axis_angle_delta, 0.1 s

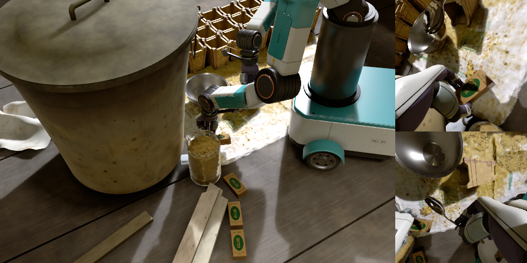R 304 39 161, -2 80 -60, -17 -59 -79, 0, tips 15 41 121, 24 53 121, 6 55 123, -8 29 64, -17 31 56. L 413 166 52, -4 43 -90, -30 85 42, 36, tips 15 -19 122, 24 -71 123, 6 -71 122, -8 -28 65, -16 -31 57. Camera 183 1193 1204, 18 -67 -72, -98 -22 -4

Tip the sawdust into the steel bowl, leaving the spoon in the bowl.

right position: 0.3 1.7 -4.6; rotation: -0.99 -0.14 0.08 6.0; thumb: 0.1 0.9 -0.4; index: -0.2 -0.6 -0.2; middle: 0.0 -0.4 -0.2; ring: 0.0 0.0 -0.1; little: 0.0 0.0 0.1
left position: 0.9 0.7 -0.6; rotation: -0.31 -0.18 -0.93 7.5; gripper: 2.2; thumb: 0.1 -1.0 -0.2; index: -0.1 0.8 -0.1; middle: 0.0 0.4 -0.1; ring: 0.0 0.0 -0.2; little: 0.1 0.0 0.1
